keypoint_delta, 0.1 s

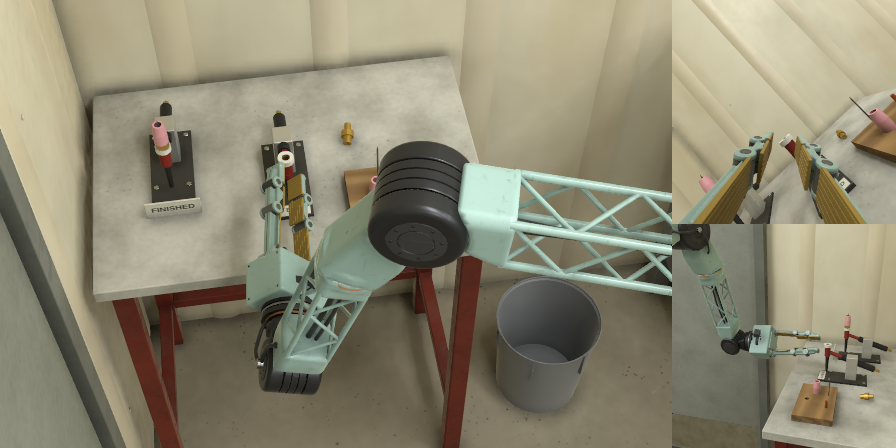R -129 1462 1213, -4 -10 99, 63 77 10, 39. Camera 1593, -2 79 61, 100 3 0

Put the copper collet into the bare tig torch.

R506489502501529504492487499
